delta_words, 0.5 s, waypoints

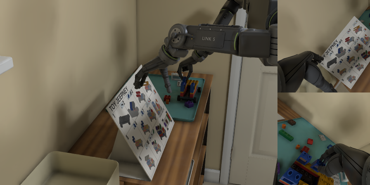R 220 679 1677, -4 100 0, -92 -4 39, 11, tips 12 27 104, 20 49 106, 5 51 105, -8 35 47, -18 35 42. L 44 451 1037, 0 100 0, 88 0 -48, 81, tips 13 10 103, 18 -89 104, 3 -90 105, -11 -90 102, -24 -88 86. Base. Camera 1570, 0 41 91, 100 1 0

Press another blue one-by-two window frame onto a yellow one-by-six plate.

R right 1 down 6 tipaway 0 close 11t502517494i498490497m500493497r500499501l500500500 B500500500
